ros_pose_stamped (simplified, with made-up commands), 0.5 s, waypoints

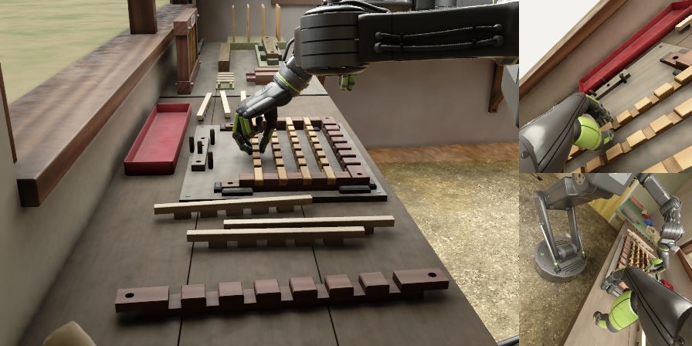R 440 -385 83, 0 0 -100, -35 94 0, 43, tips 15 18 124, 24 75 125, 7 76 125, -10 40 66, -21 39 59. L 553 -2 24, 4 -1 -100, -95 -32 -3, 8, tips 15 -35 124, 24 -58 125, 5 -58 125, -11 -43 56, -22 -42 51. Base. Camera 220 1016 378, 28 -89 -36, -95 -30 -1
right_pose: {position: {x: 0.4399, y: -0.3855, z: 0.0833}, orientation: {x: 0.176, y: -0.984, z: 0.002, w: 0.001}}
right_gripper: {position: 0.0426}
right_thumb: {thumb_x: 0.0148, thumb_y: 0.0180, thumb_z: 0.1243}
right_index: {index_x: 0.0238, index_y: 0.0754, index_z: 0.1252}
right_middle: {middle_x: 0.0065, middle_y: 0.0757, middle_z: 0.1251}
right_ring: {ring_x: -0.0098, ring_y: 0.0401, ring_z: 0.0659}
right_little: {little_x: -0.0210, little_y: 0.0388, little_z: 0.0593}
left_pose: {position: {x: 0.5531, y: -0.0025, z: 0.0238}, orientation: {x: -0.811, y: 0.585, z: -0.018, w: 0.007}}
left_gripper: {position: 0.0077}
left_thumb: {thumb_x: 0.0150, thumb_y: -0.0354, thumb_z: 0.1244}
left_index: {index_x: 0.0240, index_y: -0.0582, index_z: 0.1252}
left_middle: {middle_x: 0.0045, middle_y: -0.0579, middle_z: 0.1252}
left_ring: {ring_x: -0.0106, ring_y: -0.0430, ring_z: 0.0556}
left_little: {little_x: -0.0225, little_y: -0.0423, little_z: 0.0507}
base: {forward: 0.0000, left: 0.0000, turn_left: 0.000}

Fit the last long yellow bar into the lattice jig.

right_pose: {position: {x: 0.4409, y: -0.3856, z: 0.0829}, orientation: {x: 0.176, y: -0.984, z: 0.002, w: 0.001}}
right_gripper: {position: 0.0429}
right_thumb: {thumb_x: 0.0148, thumb_y: 0.0176, thumb_z: 0.1244}
right_middle: {middle_x: 0.0065, middle_y: 0.0755, middle_z: 0.1251}
right_ring: {ring_x: -0.0098, ring_y: 0.0402, ring_z: 0.0658}
right_little: {little_x: -0.0207, little_y: 0.0388, little_z: 0.0593}
left_pose: {position: {x: 0.5532, y: -0.0031, z: 0.0245}, orientation: {x: -0.811, y: 0.584, z: -0.017, w: 0.007}}
left_gripper: {position: 0.0151}
left_thumb: {thumb_x: 0.0151, thumb_y: -0.0303, thumb_z: 0.1248}
left_index: {index_x: 0.0241, index_y: -0.0629, index_z: 0.1256}
left_middle: {middle_x: 0.0043, middle_y: -0.0625, middle_z: 0.1259}
left_ring: {ring_x: -0.0108, ring_y: -0.0431, ring_z: 0.0555}
left_little: {little_x: -0.0221, little_y: -0.0423, little_z: 0.0506}
base: {forward: 0.0001, left: 0.0000, turn_left: 0.000}
